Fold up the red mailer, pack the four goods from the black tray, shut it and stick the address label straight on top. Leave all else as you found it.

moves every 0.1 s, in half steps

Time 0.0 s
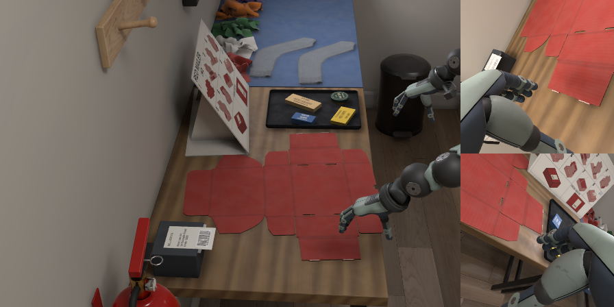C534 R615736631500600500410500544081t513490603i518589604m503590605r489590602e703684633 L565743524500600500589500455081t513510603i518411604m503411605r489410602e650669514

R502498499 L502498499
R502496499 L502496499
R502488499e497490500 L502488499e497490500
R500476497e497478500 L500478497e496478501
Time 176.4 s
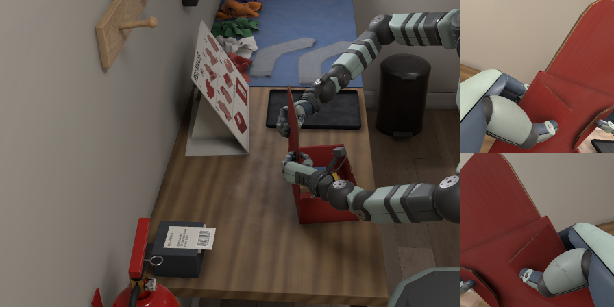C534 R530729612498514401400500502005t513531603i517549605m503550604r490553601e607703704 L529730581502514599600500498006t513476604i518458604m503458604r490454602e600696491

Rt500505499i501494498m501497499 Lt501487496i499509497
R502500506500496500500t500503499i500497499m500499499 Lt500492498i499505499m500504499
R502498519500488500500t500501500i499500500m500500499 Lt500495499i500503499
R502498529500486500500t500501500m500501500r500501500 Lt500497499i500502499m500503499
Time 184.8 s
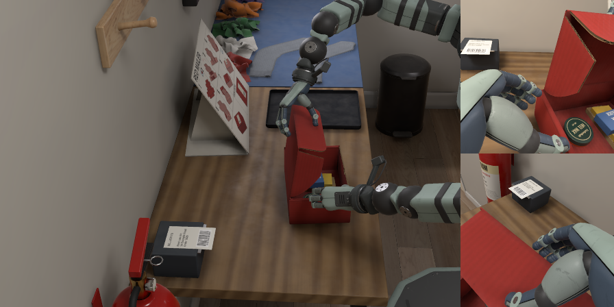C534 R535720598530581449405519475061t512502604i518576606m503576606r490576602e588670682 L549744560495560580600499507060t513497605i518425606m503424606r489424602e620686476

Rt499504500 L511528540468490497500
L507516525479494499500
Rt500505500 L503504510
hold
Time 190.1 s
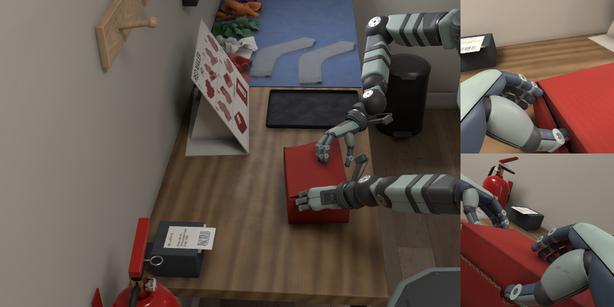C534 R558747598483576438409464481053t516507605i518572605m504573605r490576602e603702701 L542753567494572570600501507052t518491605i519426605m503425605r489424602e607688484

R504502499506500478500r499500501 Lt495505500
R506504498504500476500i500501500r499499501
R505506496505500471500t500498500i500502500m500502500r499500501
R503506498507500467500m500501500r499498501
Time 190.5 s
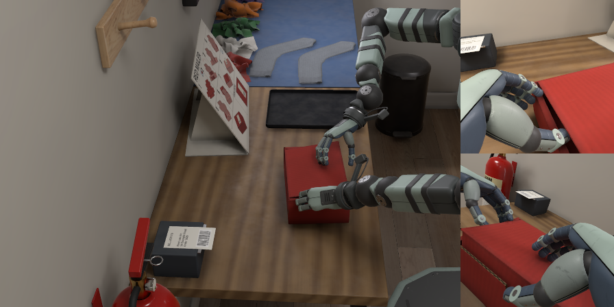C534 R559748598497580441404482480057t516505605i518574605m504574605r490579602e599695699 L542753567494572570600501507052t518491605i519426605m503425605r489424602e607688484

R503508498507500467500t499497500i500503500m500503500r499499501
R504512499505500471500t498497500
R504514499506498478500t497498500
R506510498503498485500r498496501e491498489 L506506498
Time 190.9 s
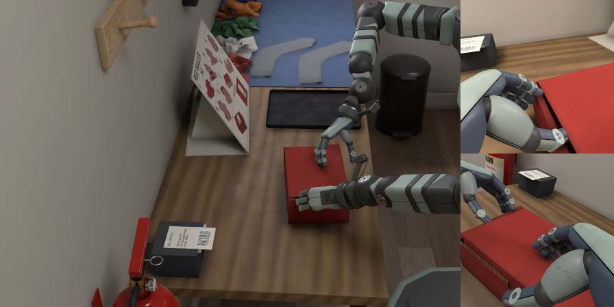C534 R559747598511582444402500480063t515501605i518577605m504577605r492582602e595688695 L542753567494572570600501507052t517491605i519426605m503425605r489424602e607688484

R506480498r497495501e496486495 L505476491
R505448496501498494500t499501500i499498500m499498500r497497501e495462496 L504442479499502498500t495499500i499505500m500507501r500512500
R502440493504492502500t499504500i499495500m499495500r499496500e492458493 L502434463498504507500t497491499i499508500m500508500
R504460492509484508500r500497499e491468489 L505452448493508513500t500485499i499510500m500509500
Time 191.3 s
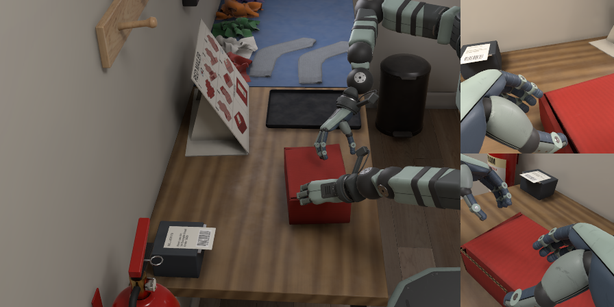C534 R559740597515583446403503478061t513502605i517575605m503576605r489578603e594682695 L542745562494573569600502506048t513490605i518430605m503430605r489433603e612684480

R501476492514478512500t500504500i500495500m500495500e492476486 L503468435487512520500t500501500i500501500m500501500r501500500
R497482490515476513500t500504500i500495500m500495500r500496500e489480483 L498476426484514525500t500502500i500501500m500501500r500501500
R496484488517474515500t500504500i500495500m500495500r500495500e489484483 L497482421482514529500t500501500i500503500m500504500r500504500
R497486490518472517500t500504500i500495500m500495500r500495500e489478479 L496484422483514531500t500496500i500505500m500506500
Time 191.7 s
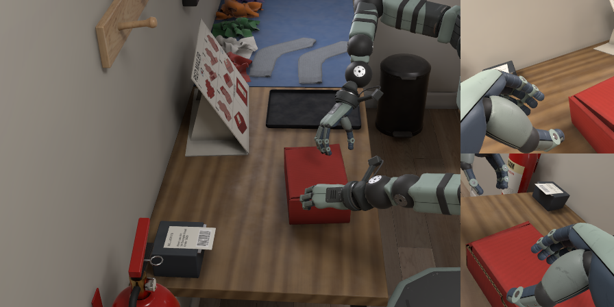C534 R559736595514590458408497461050t513507605i517569605m503569605r489573602e592677691 L541739546487578561598519495041t513487604i518434605m503433605r489436603e625683474

R499488488518472517500t500504500i500495500m500495500r500495500e489480479 L494486424482512529500i500505500r500506500
R497488490515472516500t500504500i500495500m500495500r500495500 L491488423482512529500t500496500i500505500m500505500
R499488486513470517500t500504500i500495500m500495500r500495500 L481496426480508530500t500496500i500505500m500505500
R502494486511474514500t500504500i500495500m500495500r500495500 L476504440484502525500t500496500
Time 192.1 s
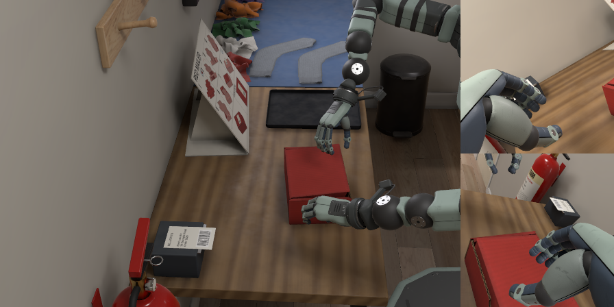C534 R558733593510596472419492441039t513511605i517563605m503563605r489567602e590673687 L538738529474582551591539483029t513482604i517440605m503440605r489441603e633685472

Rt500504500i500495500m500495500r500495500 L487504470490500513500m500501500
Rt500504500i500495500m500495500r500495500 L497500492t500491499i500505499m500502500
Rt500505500i500495500m500495500r500495500 Lt499500500i500501500m501500500
Rt500505500i500495500m500495500r500495500 Lt499500500m500501500
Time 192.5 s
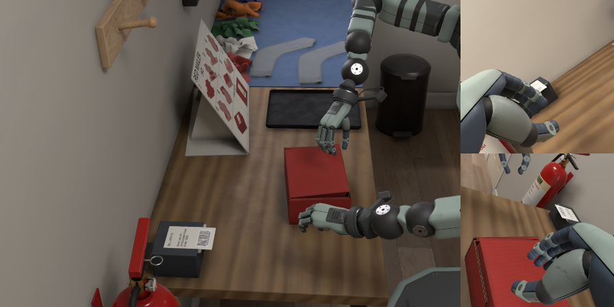C534 R558733592509596475423491437029t513516605i517557605m503557605r489561602e589673686 L536738524470583547588543481020t513476604i517444605m503443605r489442603e634685472

Rt500505500i500495500m500495500r500495500
Rt500505500i500495500m500495500r500495500 Lt500501500i500499500
Rt500506500i500494500m500495500r500495500
Rt500506500i500494500m500495500r500495500 Lm500499500
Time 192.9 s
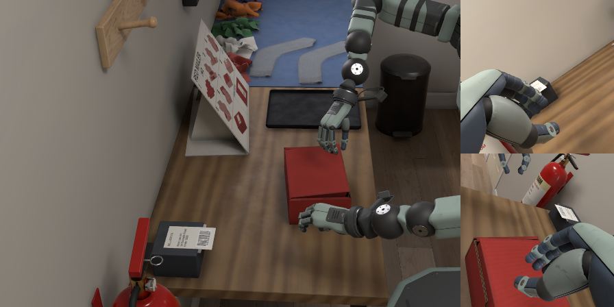C534 R558733592509596475423491437017t513522605i517551606m503551605r489555602e589673686 L536738524470583547588543481023t512478604i518443605m503443605r489442603e634685472

Rt500506500i500494500m500495500r500495500
Rt500506500i500494500m500495500r500495500 L503498500
R503498500501498502500t500506500i500494500m500495500r500495500 L499500496500500503500
R504496495502494503500t500506500m500495500r500495500 L493502485496500508500
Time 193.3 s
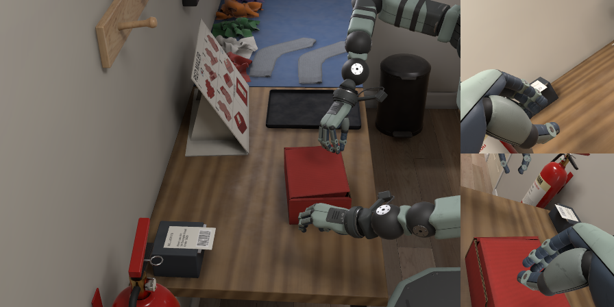C534 R558733592509596475423490437004t513529605i517544606m503545605r489549602e589672686 L536738524469582547588544481024t512479604i518443605m503442605r489442603e634685472

R507496482505482509500t500506500r500495500 L481508462489500516500
R510496467505474514500t500506500r500495500 L468516439481500525500
R514496456505470516500t500505499i500499500r500496500 L461522426479500529500
R516496452505468516500t500505498i500498499m500498499 L458524426479500531500
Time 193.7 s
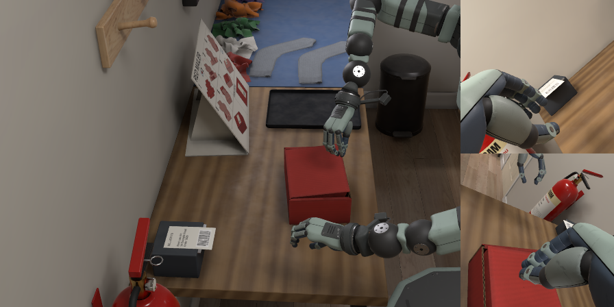C534 R560733585504598480436487424000t513533605i517542605m503542605r489543602e587671681 L529742512456582538580554476024t512479604i518443605m503442605r489442603e631686472

R521496451505468516500i500498500m500499500 L457526427478500530500
R521496449505468516500t500505498i500497499 L460526435480500526500
R520496447505468516500m500499500e484502457 L476514463488500517500
R521496451503470513500
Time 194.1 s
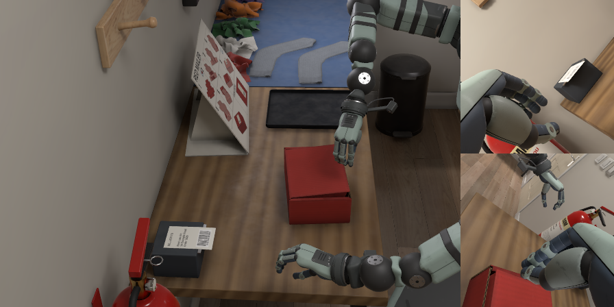C534 R563732574496599484458484411000t512534604i518542605m503541605r489542602e584670671 L520747498442577528570564467024t512479604i518443605m503442605r489442603e623689475

R516498472500482507500
R508498494
hold
hold
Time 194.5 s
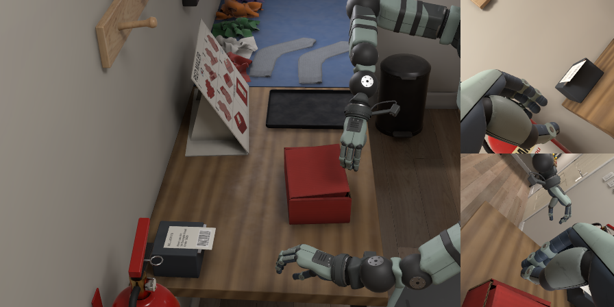C534 R565732570494598484466483408000t512534604i518542605m503541605r489542602e583670669 L521747498442577527569564467024t512479604i518443605m503442605r489442603e623690475

hold
L503498500
hold
L505496504
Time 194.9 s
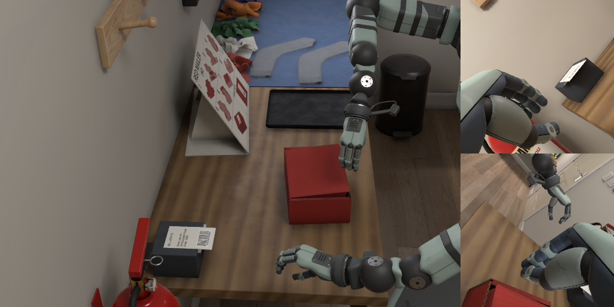C534 R565732570494598484466483408000t512534604i518542605m503541605r489542602e583670669 L520747498442577527569564467024t512479604i518443605m503442605r489442603e623690475

L505496504
hold
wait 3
Ri500498499
hold
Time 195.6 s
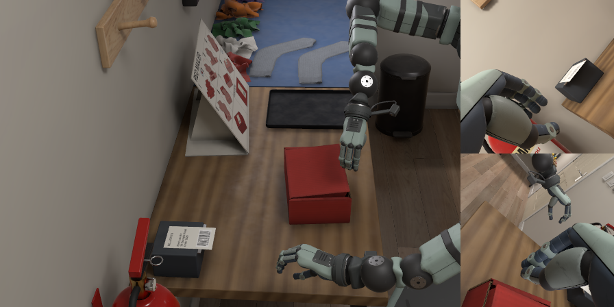C534 R565732570494598484466483408000t512534604i518541605m503541605r489542602e583670669 L521746498442577527569564467024t512479604i518443605m503442605r489442603e624689475

Rt501504498
Rt501504499
hold
R498504514503500500500
R489520549512500496500
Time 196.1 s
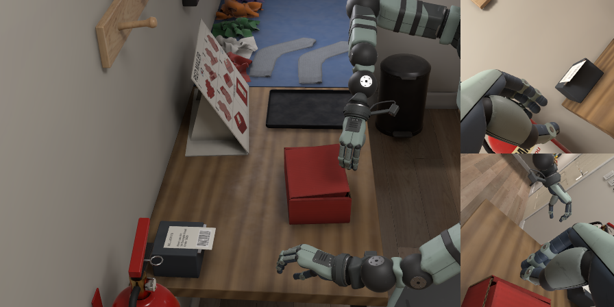C534 R564733572495599486466485407000t512533605i518540605m503541605r489542602e583670669 L521747498442577527569564467024t512479604i518443605m503442605r489442603e624689475

R484534581520500493500t501504499i500501500
R480540589521500491500
R484544581518500494500e509512531
R488550563
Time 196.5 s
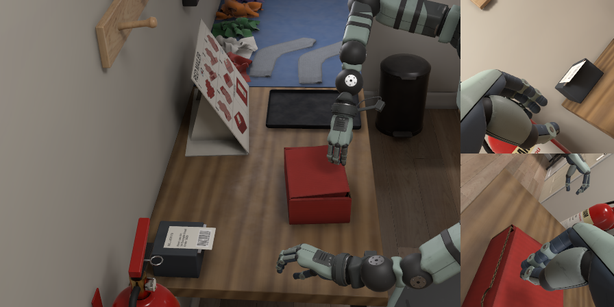C534 R560742590500600499465499406000t512533605i518540605m503541605r489542602e585670676 L521746498442577527569564467024t512479604i518443605m503442605r489442603e624689475

R491550545504500499500t500504498
R497540522
R500532507
R503528500
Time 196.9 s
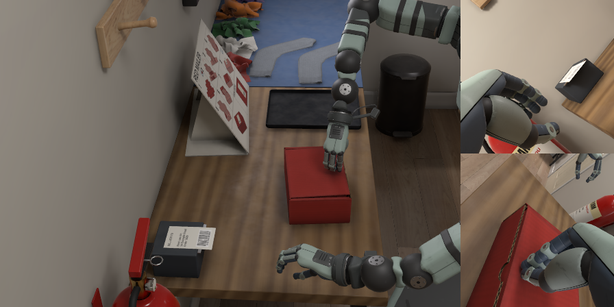C534 R559751594500600500465500406000t512533604i518540605m503541605r489542602e586675679 L521746498442577527569564467024t512479604i518443605m503442605r489442603e624689475

R503524500
R502514503t501505499i500499500
Rt502511496i500496498m500499499
Rt502515494i499494497m501497498
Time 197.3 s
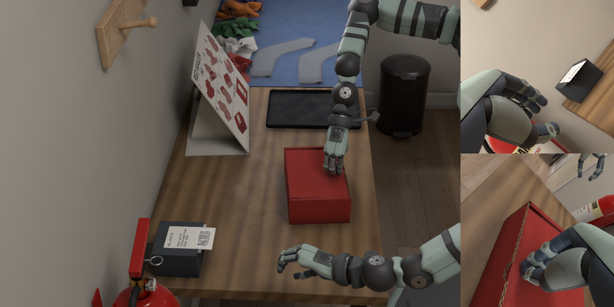C534 R559753594500600500465500406000t512534604i518541605m503540604r489542602e586677679 L521746498442577527569564467024t512479604i518443605m503442605r489442603e623689475

Ri499493497
R501500502t502514495
R500480500
R502460493i499493497 L501498502
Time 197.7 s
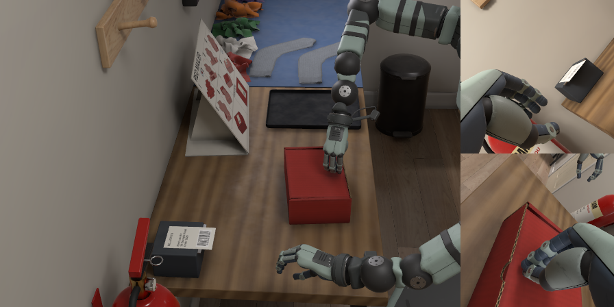C534 R559750594500600500465500406000t512537603i518541605m504541605r489542602e586676679 L521747498442577527569564467024t512479604i518443605m503442605r489442603e623690475

R508446481496500501500
R513446465492500503500e497482487
R518446441486500505500e492492476
R521450423482500506500e488496464
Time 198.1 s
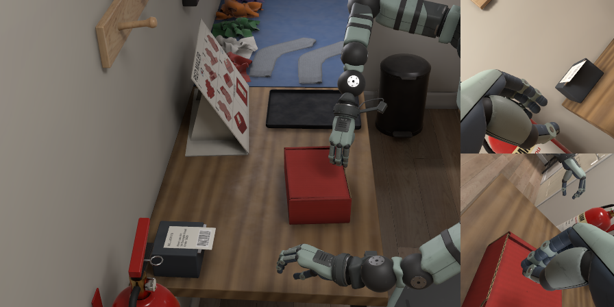C534 R562739583498600493466493406000t512537603i518541605m504541605r489542602e585671676 L521746498442577527569564467024t512479604i518443605m503442605r489442603e624689475

R523454415482500506500e486496455
R521462423485500507500t502507498i499495498m500498499e487500457
R514478456489500506500t501502499i500498499m499500500e493502478
R506492488t501502499
